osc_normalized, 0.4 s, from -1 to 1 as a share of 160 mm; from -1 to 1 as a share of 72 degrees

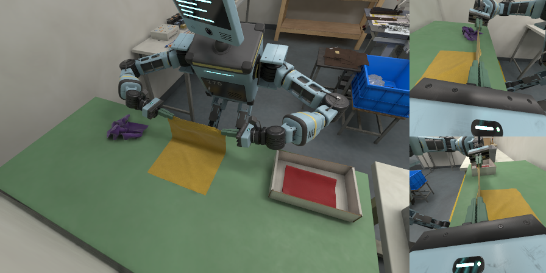R 488 -119 155, -2 97 -23, 99 6 16, 2. L 494 153 154, -1 -97 -24, -99 5 -15, 2. Base. Camera 1038 339 751, -60 -31 -73, -41 91 -5

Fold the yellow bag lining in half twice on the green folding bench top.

[0.499, 0.000, -0.043, -0.042, 0.489, -0.145, 1.00, 0.495, 0.004, -0.054, 0.047, 0.487, 0.145, 1.00, 0.000, 0.000, 0.000]
